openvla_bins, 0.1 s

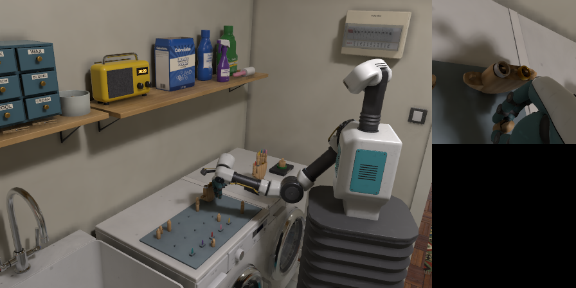R 14 250 1715, 9 96 28, -32 -23 92, 9, tips 15 34 124, 24 56 125, 7 61 125, -10 40 58, -21 40 53. Base. Camera 1761, 3 -94 -35

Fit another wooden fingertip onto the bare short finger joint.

128 127 122 124 108 119 0 128 128 128 128 128 128 128 128 128 128 128 127 128 128 128 128 128 128
